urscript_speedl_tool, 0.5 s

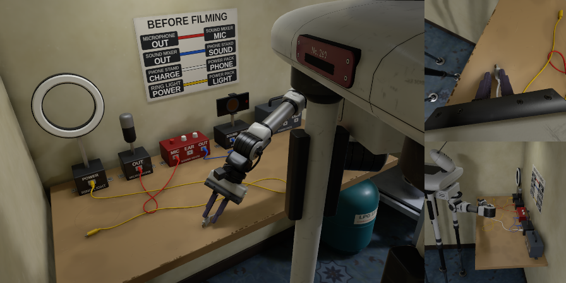R -43 556 663, -52 80 -30, -82 -37 44, 19. Base. Camera 583, -3 44 90, 100 7 0

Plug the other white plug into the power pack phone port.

speedl(in_tool([-0.007, 0.018, 0.012, 0.05, 0.01, 0.03]), a=5)
rq_move(212)
set_base([0.000, 0.000, 0.000])
